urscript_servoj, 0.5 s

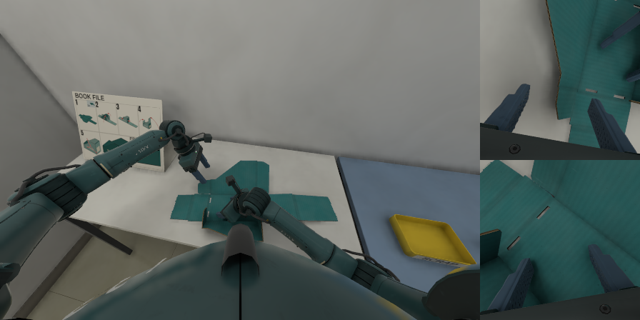R joints 18 13 -52 102 -159 67 2, 407 52 18, 36 47 -81, 79 -61 0, 70. L joints 58 34 -64 78 -99 81 -53, 515 140 90, -6 -35 -93, -100 1 6, 74. Torso joints 449. Base. Head 0 46. Camera 107 0 578, 70 0 -71, 0 -100 0
servoj([0.3134, 0.2223, -0.9005, 1.7835, -2.7706, 1.1685, 0.0352]) # right
rq_move(92) # right
servoj([1.0099, 0.5853, -1.1177, 1.3622, -1.7196, 1.4082, -0.9252]) # left
rq_move(83) # left
set_torso([0.449])
set_base([0.000, 0.000, 0.0000])
set_head([0.0015, 0.7982])

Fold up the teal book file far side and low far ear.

servoj([0.3117, 0.2140, -0.9162, 1.7209, -2.7818, 1.1620, 0.0258]) # right
servoj([0.9498, 0.5080, -0.9515, 0.9114, -1.4564, 1.3315, -1.4321]) # left
set_torso([0.447])
